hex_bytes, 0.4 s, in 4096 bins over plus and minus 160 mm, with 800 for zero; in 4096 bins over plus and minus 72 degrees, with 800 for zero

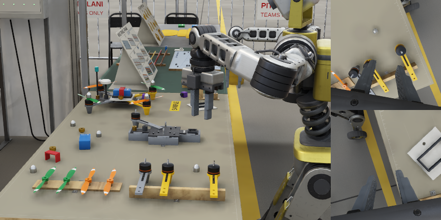R 279 523 2145, -4 98 -20, -99 -1 16, 36. L 99 422 1409, 0 100 0, 70 1 -71, 36. Base. Camera 619, 0 28 96, 100 0 0

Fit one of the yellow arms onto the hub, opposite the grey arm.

800800800800800800AC465AAE7C1B8027FF4E7ABF800800800
